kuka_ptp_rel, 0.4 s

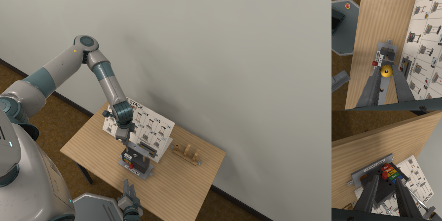R joints -4 40 -50 123 -144 32 -141, 352 -19 869, 34 78 -53, -32 63 71, 37. L joints 84 37 -104 130 -106 79 -129, 434 142 1017, 0 0 -100, 69 72 0, 27. Torso joints 875. Base. Camera 236 -337 2047, 38 42 -83, 82 -56 9

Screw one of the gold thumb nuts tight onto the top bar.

R: PTP_REL {A1 0.01, A2 0.05, A3 -0.01, A4 -0.02, A5 0.07, A6 -0.08, A7 -0.02}
L: PTP_REL {A1 -0.08, A2 0.01, A3 0.09, A4 0.04, A5 0.00, A6 -0.07, A7 0.28}
L: GRIP(43.6)
